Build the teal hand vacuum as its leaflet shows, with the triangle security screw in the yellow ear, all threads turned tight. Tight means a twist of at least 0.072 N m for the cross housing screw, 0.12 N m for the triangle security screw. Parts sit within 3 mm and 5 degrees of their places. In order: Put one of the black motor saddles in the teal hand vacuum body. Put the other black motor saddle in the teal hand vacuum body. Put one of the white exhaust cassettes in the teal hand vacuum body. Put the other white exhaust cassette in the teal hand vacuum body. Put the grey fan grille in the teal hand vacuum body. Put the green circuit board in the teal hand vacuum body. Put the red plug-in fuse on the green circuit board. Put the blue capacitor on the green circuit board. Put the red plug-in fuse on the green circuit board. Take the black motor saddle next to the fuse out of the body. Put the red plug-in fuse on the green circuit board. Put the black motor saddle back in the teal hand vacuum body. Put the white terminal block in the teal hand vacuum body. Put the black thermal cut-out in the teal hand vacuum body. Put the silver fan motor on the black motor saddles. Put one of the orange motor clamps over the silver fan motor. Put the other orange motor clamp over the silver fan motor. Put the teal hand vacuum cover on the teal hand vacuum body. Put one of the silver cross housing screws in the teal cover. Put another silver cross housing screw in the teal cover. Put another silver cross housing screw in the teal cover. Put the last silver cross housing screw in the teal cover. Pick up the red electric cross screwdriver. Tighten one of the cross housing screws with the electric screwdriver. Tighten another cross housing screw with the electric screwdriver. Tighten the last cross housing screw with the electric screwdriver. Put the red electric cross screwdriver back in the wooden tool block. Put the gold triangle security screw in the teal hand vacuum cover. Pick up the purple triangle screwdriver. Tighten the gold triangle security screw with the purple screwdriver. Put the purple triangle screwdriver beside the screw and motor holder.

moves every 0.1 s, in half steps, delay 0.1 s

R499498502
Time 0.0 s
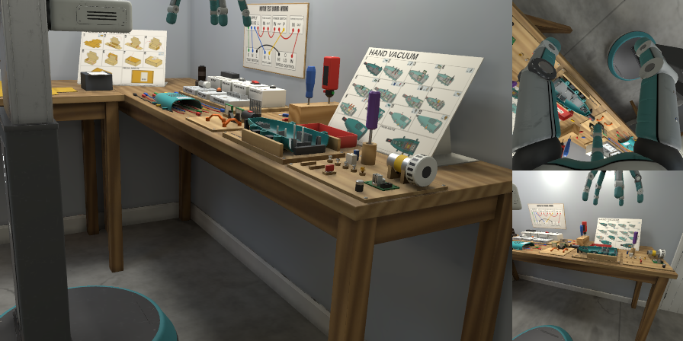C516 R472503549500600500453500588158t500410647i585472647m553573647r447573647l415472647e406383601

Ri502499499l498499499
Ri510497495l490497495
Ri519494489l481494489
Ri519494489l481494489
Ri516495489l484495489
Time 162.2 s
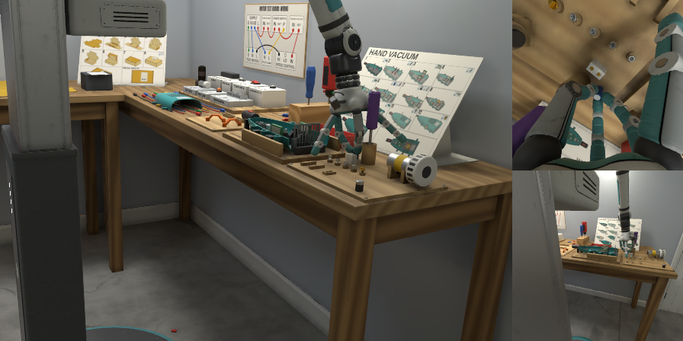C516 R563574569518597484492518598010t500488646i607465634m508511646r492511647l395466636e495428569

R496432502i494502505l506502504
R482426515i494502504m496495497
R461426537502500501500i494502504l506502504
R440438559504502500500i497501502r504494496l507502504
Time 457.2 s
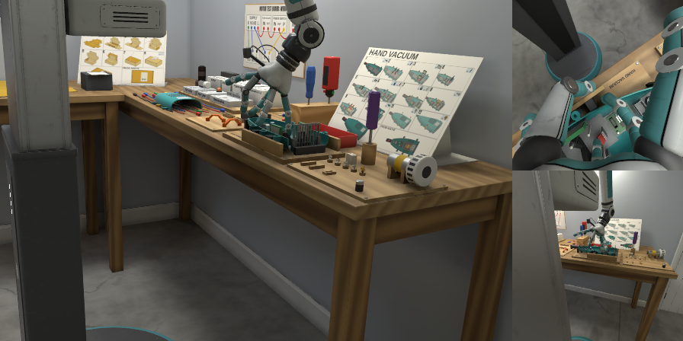C516 R498561603444582506572546551086t500482647i612463629m511515646r430593630l390464630e487420582

Rr503503499
R496498502r504504500
R495498504r504504499
R495498504r504503500
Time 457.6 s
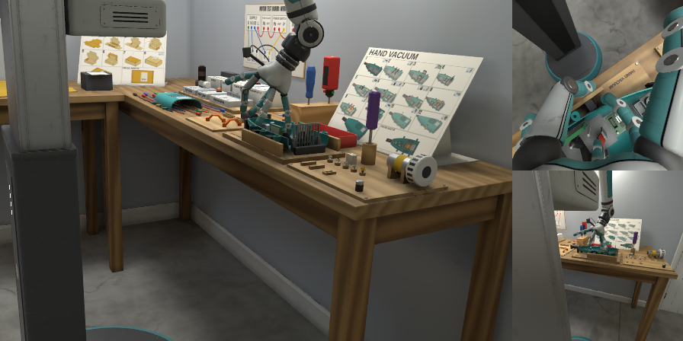C516 R497560604443582506572546551088t500482647i612463629m511515646r430597628l390464630e486419582

R496498502
R496498502r503499502
R495498504r501498502
Rr500496502
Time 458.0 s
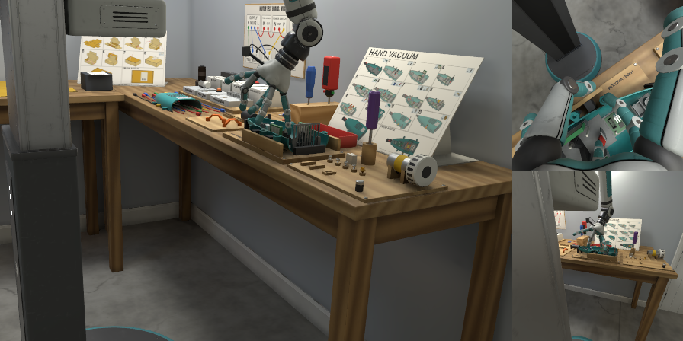C516 R497560605444582506573546551088t500482647i612463629m511515646r432598628l390464630e486419583

R494500501r499495502
R494500501r499495502
R494500501r500496502
Rr501500501
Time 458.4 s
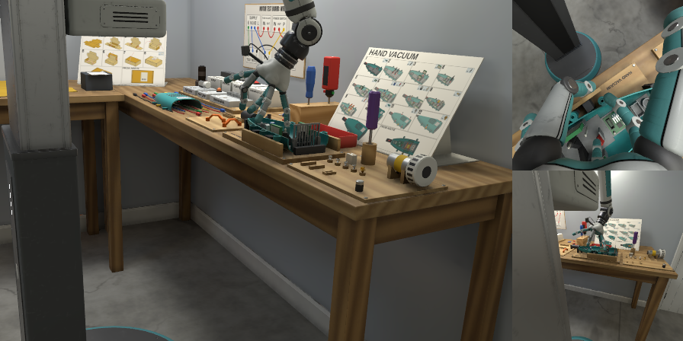C516 R497559605444583506573546552086t500482647i612463629m511515646r429592630l390464630e485418583

Rr503504499
Rr503505498
Rr504504499
Rr505503500
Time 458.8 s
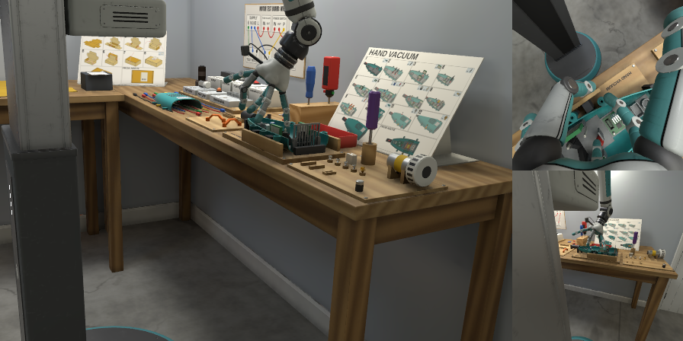C516 R496559605444583506572546552087t500482647i612463629m511515646r431595629l390464630e485418583

hold
Rr501501500
Rr498499500
Rr496497500
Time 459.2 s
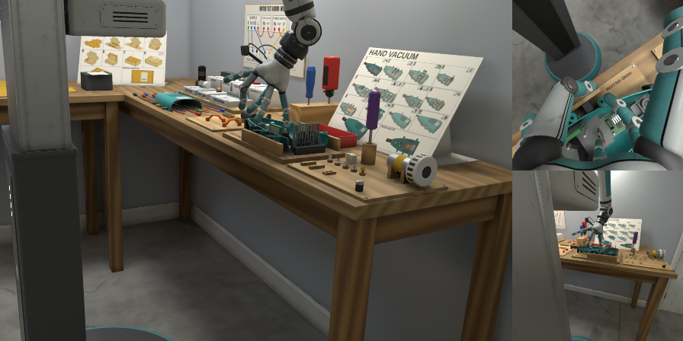C516 R496559605444583506572546552087t500482647i612463629m511515646r433597629l390464630e485418583

R498500499r496496501
R499496497r496495501
Rr499496502
R499494497r501499501
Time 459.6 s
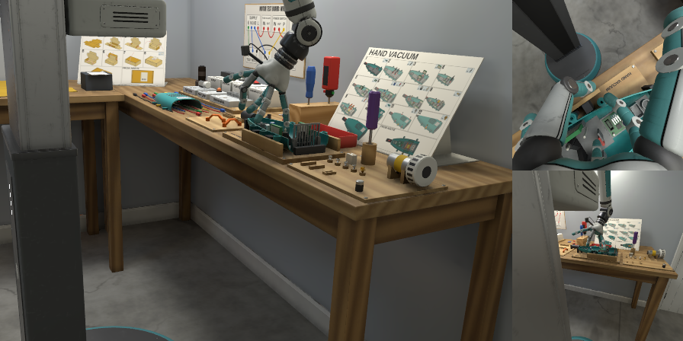C516 R496559605443582506572546552087t500482647i612463629m511515646r428593629l390464630e485419583

R499494497r503502500
R499494497r503503499
R500492496
R500490493
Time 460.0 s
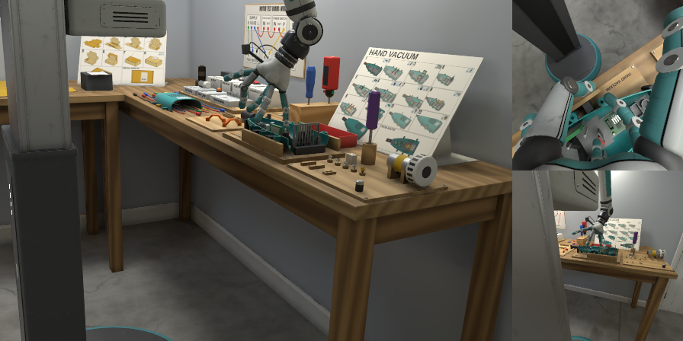C516 R496558605443582506571547552086t500482647i612463629m511515646r431593630l390464630e485418583

R500492493
R502492492
R502494492
R502494492
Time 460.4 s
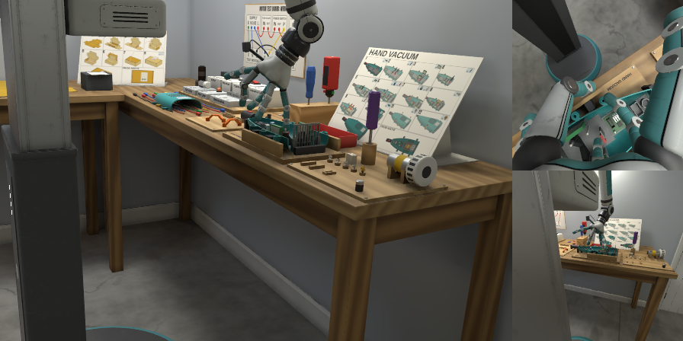C516 R497557604443582506572547552085t500482647i612463629m511515646r432593631l390464630e485417581

R502494492
R502494492
hold
hold
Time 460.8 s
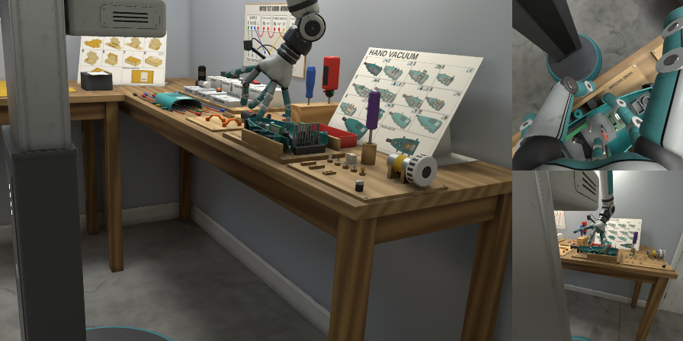C516 R498556603443582506572547552085t500482647i612463629m511515646r432593631l390464630e485417581

R503484499503494495500
R509472501508486491500
R521474501511478486500
R531486503514470481500
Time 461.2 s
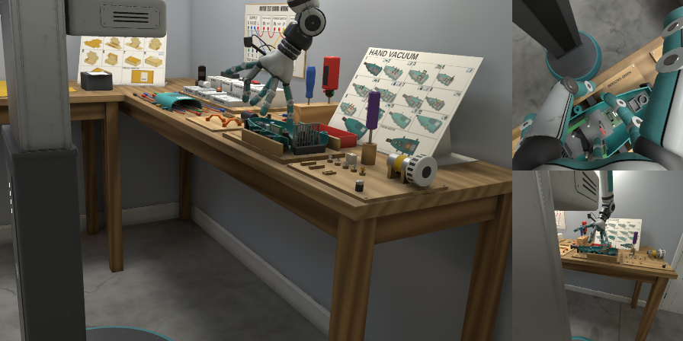C516 R499552603446584505570541559085t500482647i612463629m511515646r432593631l390464630e482413580

R541496506519462477500
R543502506518454474500
R545508504518450471500
R543512503516448470500
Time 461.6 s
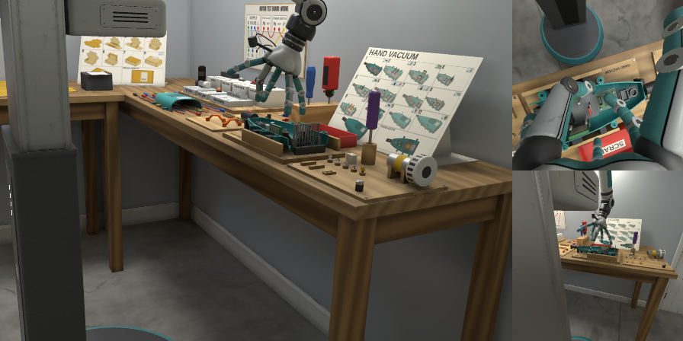C516 R509552604461592502553520582085t500482647i612463629m511515646r432593631l390464630e479410581

R540516504513448471500
R536518506510450473500
R531520503507456476500
R528520501505462480500
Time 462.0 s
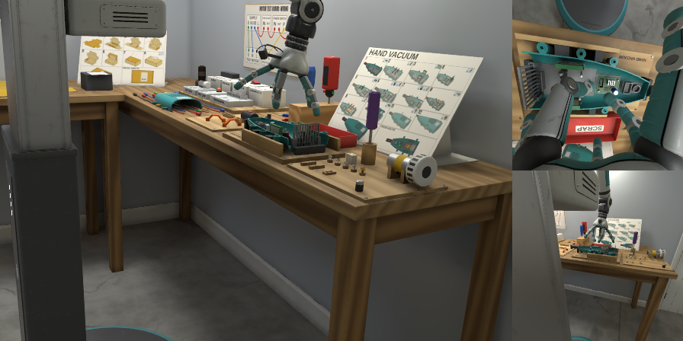C516 R518556606480598500520504598085t500482647i612463629m511515646r432593631l390464630e479410583

R522522502502468482500
R518522502499472486500
R512520500500478488500
R506518499501484491500
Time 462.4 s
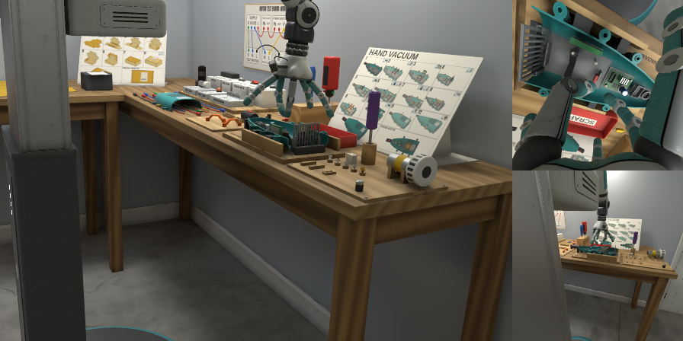C516 R524562606492600498496502600085t500482647i612463629m511515646r432593631l390464630e480412585

R499510497500492496500
R499502497
hold
hold
Rt500504500m497496500
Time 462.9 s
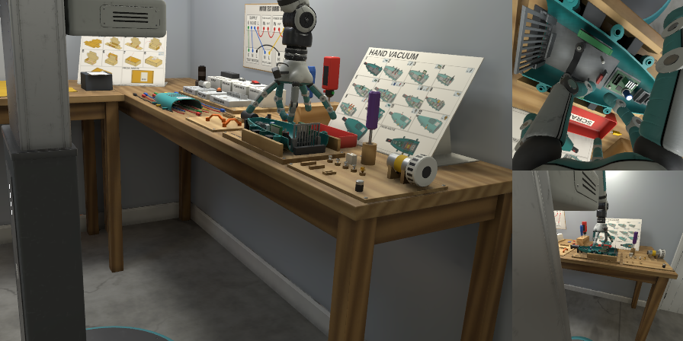C516 R524564606495600498491502600085t500482647i612463629m511515646r432593631l390464630e480413585

hold
Rm498497500
hold
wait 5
R497512498500498500500
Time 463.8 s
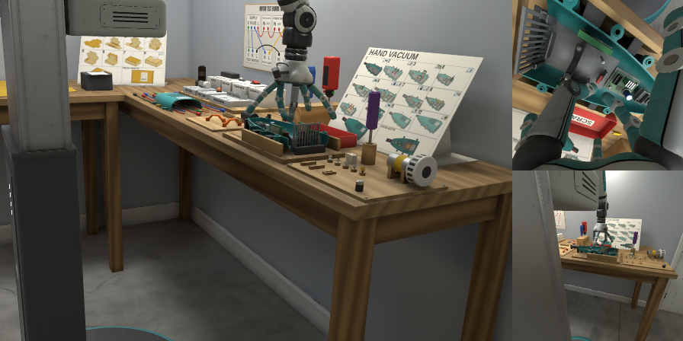C516 R524564606495600498491502600080t500486647i612463629m508512647r432593631l390464630e480413585

R497526498500496500500
R499528497
R499522497
R499516497
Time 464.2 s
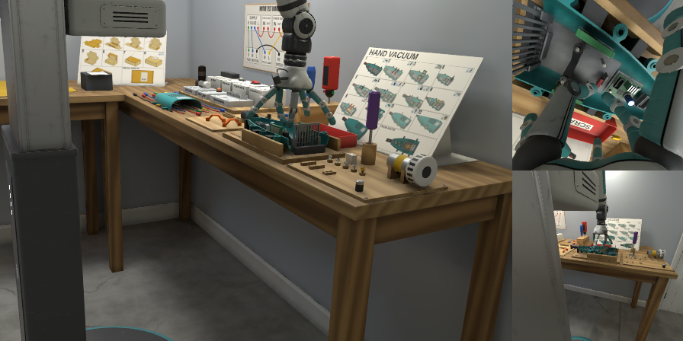C516 R524569606495600498490502599080t500486647i612463629m508512647r432593631l390464630e483417587

R499512497
hold
hold
hold
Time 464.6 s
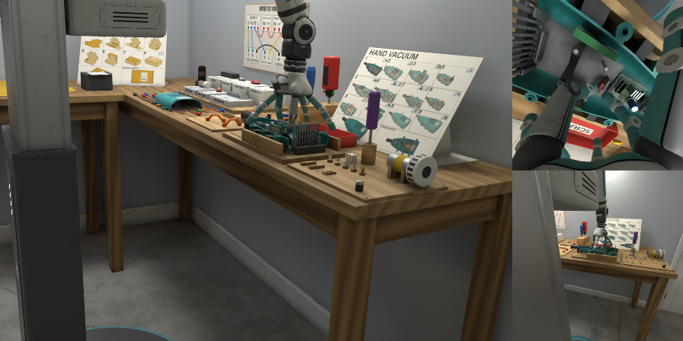C516 R524571606495600498490502599080t500486647i612463629m508512647r432593631l390464630e483418587

hold
R498498499
R498502499
R498506499
R499510497
R499510497
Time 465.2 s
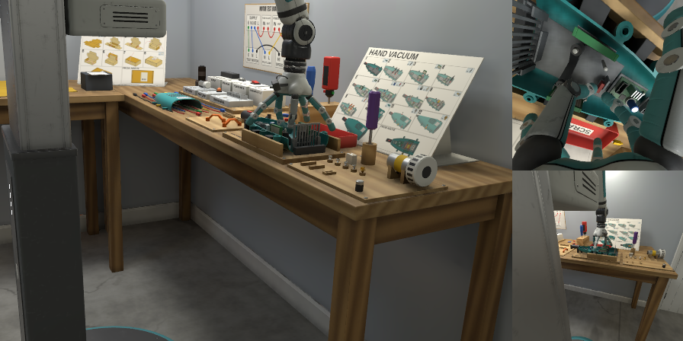C516 R524572606495600498490502599080t500486647i612463629m508512647r432593631l390464630e484419587

R498508496
R497506498
R498504499
hold
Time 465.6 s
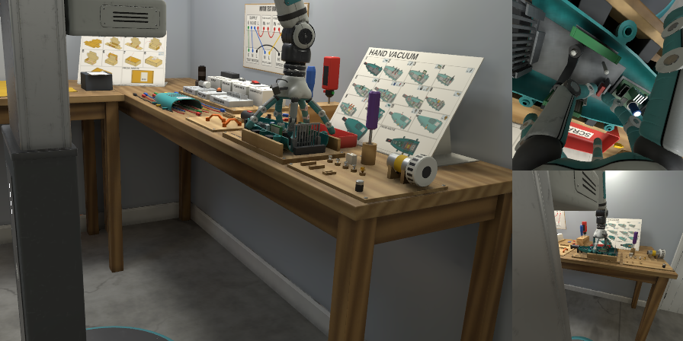C516 R524574606495600498490502599080t500486647i612463629m508512647r432593631l390464630e485421588

hold
R499498497
hold
hold
Rt500506500m497496500
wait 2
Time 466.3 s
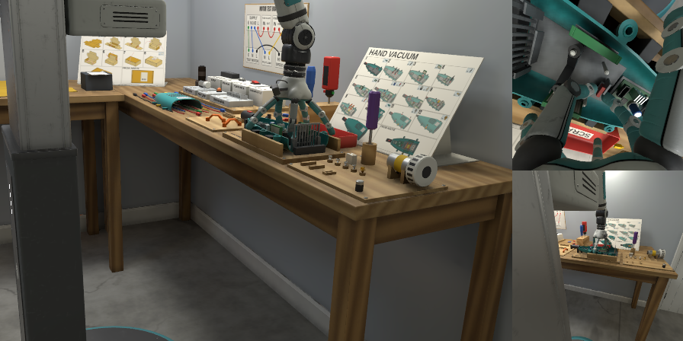C516 R524574606495600498490502599077t500488647i612463629m508510647r432593631l390464630e485421588

Rt500503499m497496499
Rt500504499m498496499
Rt500506498
Rt500507498m498496499
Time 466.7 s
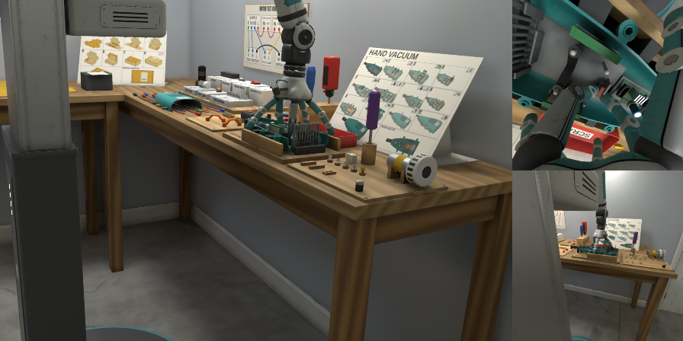C516 R524574606495600498490502599074t500491647i612463629m506509648r432593631l390464630e485421588

Rt500507497m498495498
Rt500507496m497494497
Rm496492495
hold
hold
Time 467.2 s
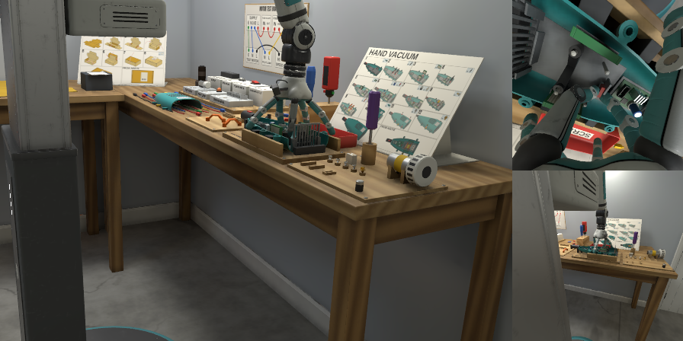C516 R524574606495600498490502599073t500492647i612463629m506508648r432593631l390464630e485421587

R499498497
hold
R500496496
R500494496
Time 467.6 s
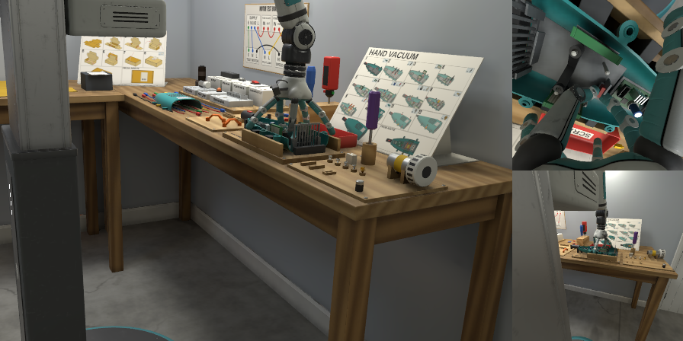C516 R524574606495600498490502599073t500492647i612463629m505509648r432593631l390464630e485421587

R499490497
R498486499
R498482499
R498482499
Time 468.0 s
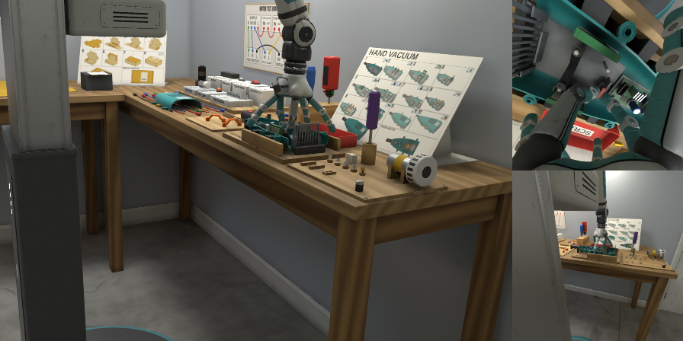C516 R524572606495600498490502599073t500492647i612463629m505509648r432593631l390464630e484419587

R498478499
R498476499
R499476497
R499476497
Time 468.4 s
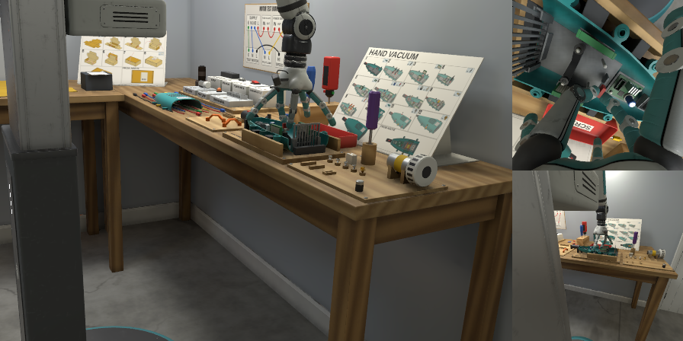C516 R524567606495600498490502599073t500492647i612463629m505509648r432593631l390464630e482415586

R499478497
R498482499
R498488499
hold
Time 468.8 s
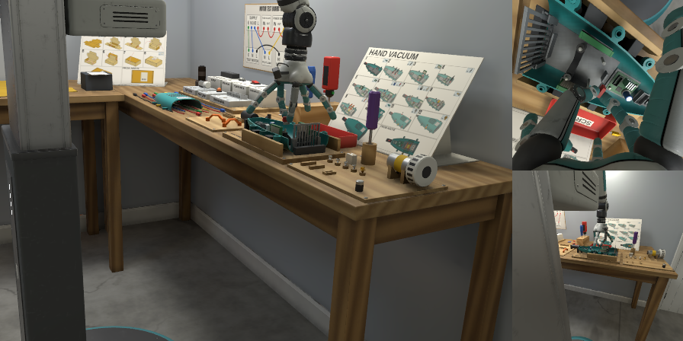C516 R524563606495600498490502599073t500492647i612463629m505509648r432593631l390464630e480413585

R499498497
hold
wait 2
R499478497
R500458493
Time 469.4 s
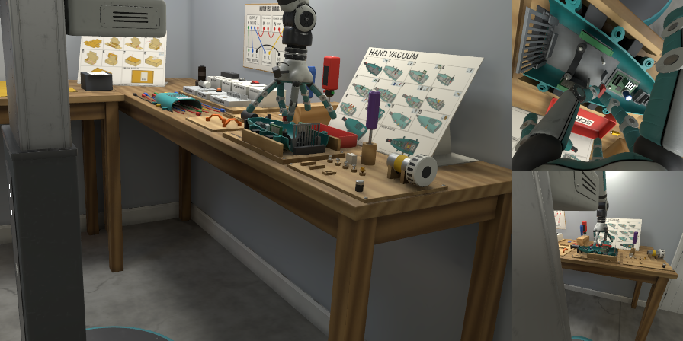C516 R524562606495600498490502599073t500492647i612463629m505509648r432593631l390464630e479412585

R501448472
R504450448502498501500
R509464428
R513482414502500501500
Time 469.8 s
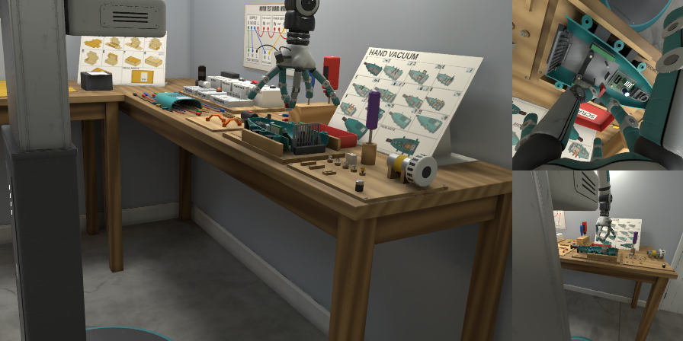C516 R525552596495600499489501599073t500492647i612463629m505509648r432593631l390464630e475404577

R513496410502500501500
R512504409502498501500
R513508410
R515512411502500501500
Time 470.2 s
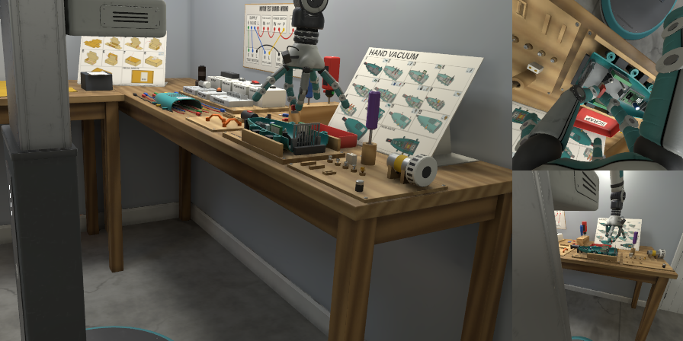C516 R528552577494600500488499599073t500492647i612463629m505509648r432593631l390464630e478404566

R516518413502500501500
R516522413502498501500
R517524414
R521526417
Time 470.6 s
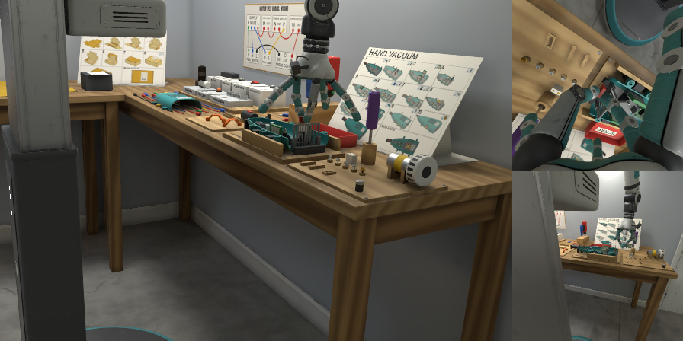C516 R532557558493600502487497599073t500492647i612463629m505509648r432593631l390464630e483408556

R522530419500500500500
R524534423503498499500
R528538432
R528540442500500500500
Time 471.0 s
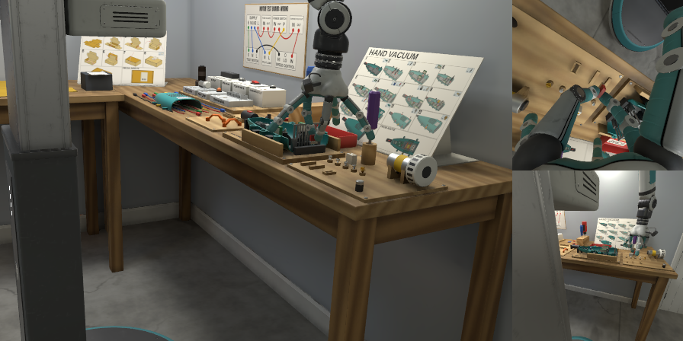C516 R538565542493600504487495599073t500492647i612463629m505509648r432593631l390464630e488416546

R529540461
R526536476
R520526491
R514518499
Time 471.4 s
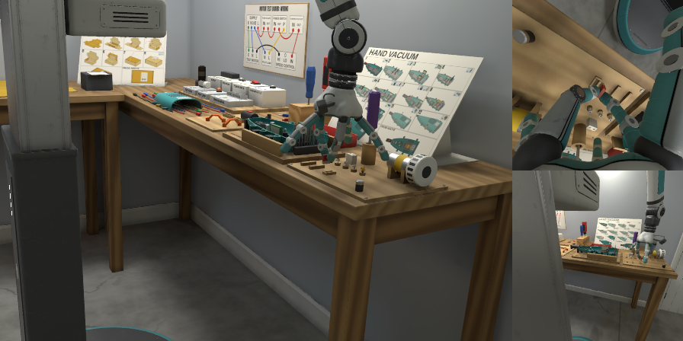C516 R544573535492600504487495599073t500492647i612463629m505509648r432593631l390464630e493425542

R507508504
hold
Rt500500499m500495498l498500499
Rm500493497
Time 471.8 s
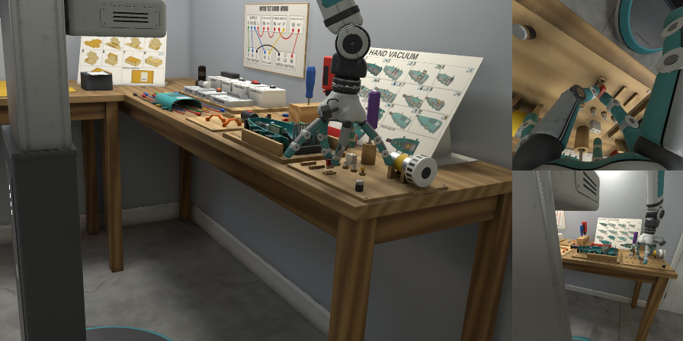C516 R545574536493600503487496599073t500492647i612463629m505509648r432593631l389464630e494427543

Rm500492496l499500499
Rt500502498m499491495
Rt500504498m498491495l501501500
R499496502t500506497m497492495l500501500
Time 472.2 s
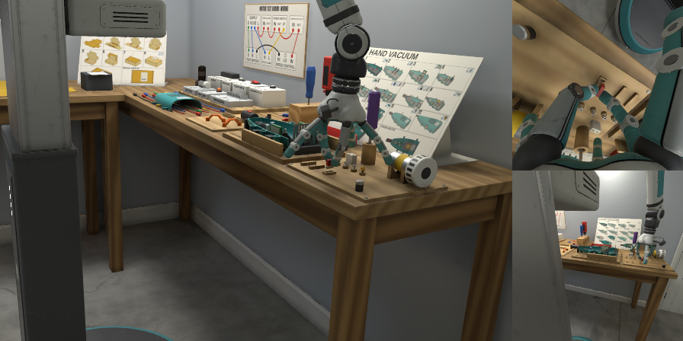C516 R545574536493600503487496599074t500489647i612463629m506506647r432593631l390464630e494426543

hold
R497498501
hold
hold
R497502501498506496500
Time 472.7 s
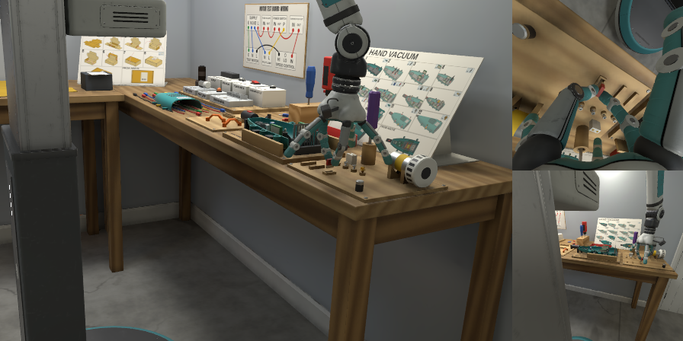C516 R545574536493600503487496599073t500490647i612463629m506506647r432593631l390465630e494426543

R497504501495512492500
R494504501495508490500
R494504501493502489500
R496502502495500492500
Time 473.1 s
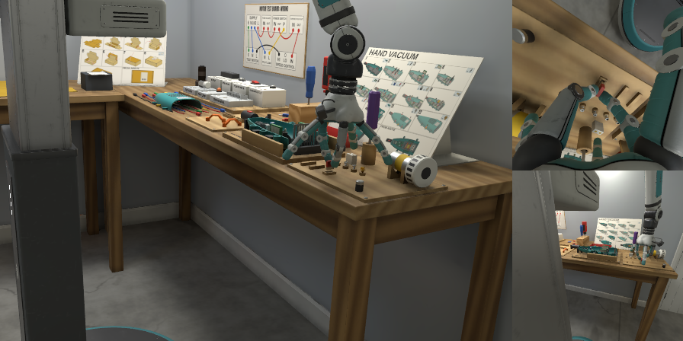C516 R545576536498600500492500600073t500490647i612463629m506506647r432593631l390465630e494425544

hold
hold
hold
R498500499
R500502500501502498500
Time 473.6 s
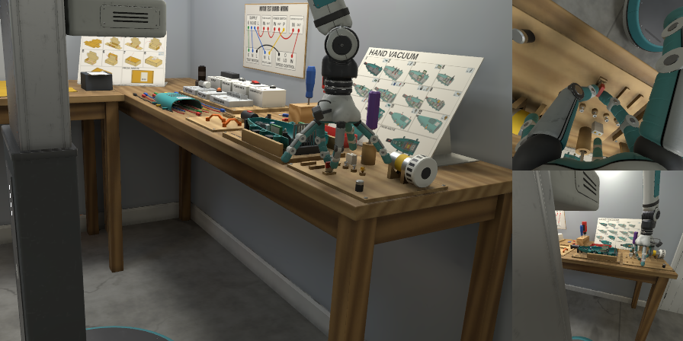C516 R545576536501600499492501600073t500490647i612463629m506506647r432593631l390465630e494425544

R500502500
R498502499
R497502501
hold
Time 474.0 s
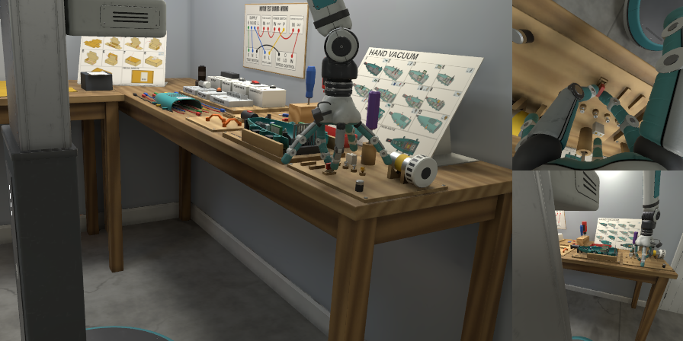C516 R545577536501600499493501600073t500490647i612463629m506506647r432593631l390465630e494426544

hold
R498498499
hold
hold
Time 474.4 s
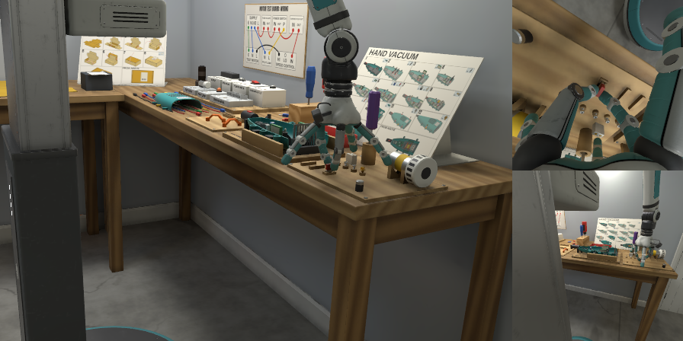C516 R545577536501600499493501600073t500490647i612463629m506506647r432593631l390465630e494426544

Rt500494500m503504501l499499499
hold
Rt500494500
Rt500494499m502504500l499499499
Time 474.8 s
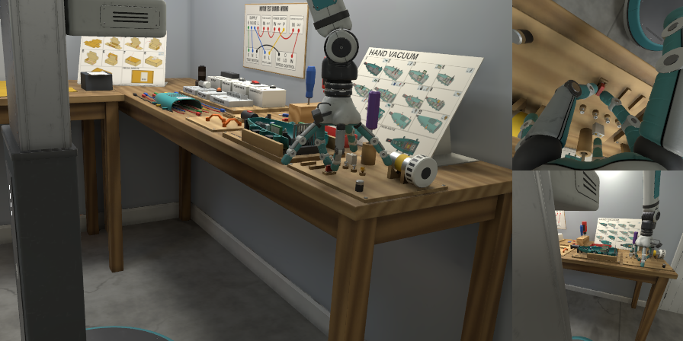C516 R545577536501600499493501600080t500484647i612463629m508510647r432593631l390464630e494426544

Rt500496499m502504500
Rt500498500m502504500
Rm502504500
Rm501502500
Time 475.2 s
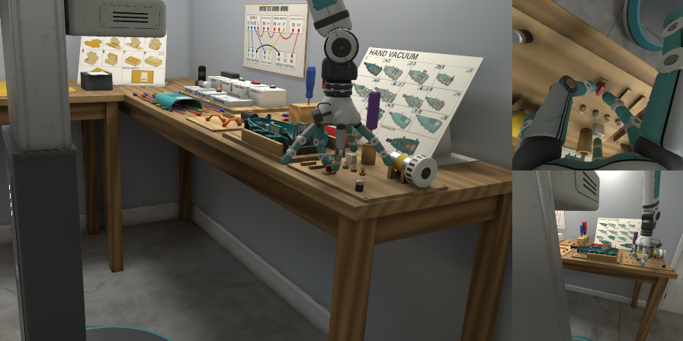C516 R545577536501600499493501600085t500481647i612463629m510513647r432593631l389464630e494426544

Rt500501500
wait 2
R497494501
R497488501
R497482501
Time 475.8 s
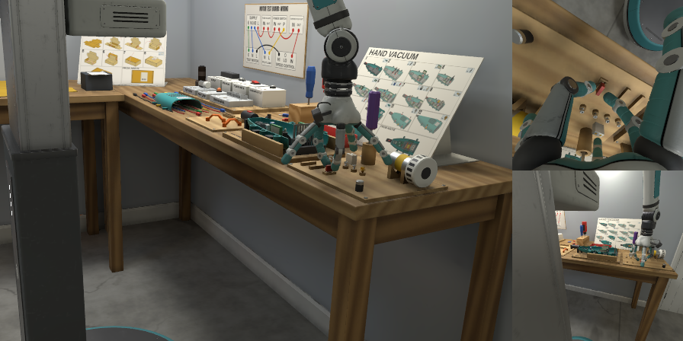C516 R545576536501600499493501600085t500482647i612463629m511514647r432593631l389464630e494425544

R498476499
R498472499
R498472499
R497482501
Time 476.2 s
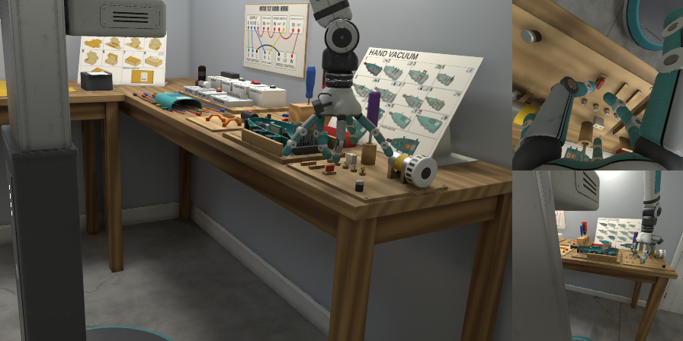C516 R545571536501600499493501600085t500482647i612463629m511514647r432593631l389464630e491421544

hold
hold
hold
R497500498500488500500t500503500i501500500m497497500r517476516l498499499
R494500499500476500500t500505500m497496500r519473516
